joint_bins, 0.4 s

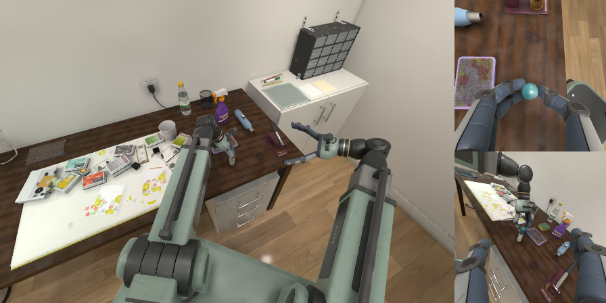R joints 13 93 61 71 -98 -25, 541 -48 280, 9 94 -32, 91 5 41, 126, tips 0 -75 146, 12 74 147, -12 74 147. L joints 13 89 23 23 -77 27, 556 191 110, 30 -32 -90, -74 -67 -1, 18, tips 0 19 146, 12 -16 146, -12 -17 147. Torso joints 586. Camera 32 26 791, 59 21 -78, 34 -94 0

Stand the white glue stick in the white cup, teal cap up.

128 128 128 128 128 128 255 128 128 128 128 128 128 128 128 128 137 162 134 118 106 170 6 128 128 128 128 128 128 128 128 128 128
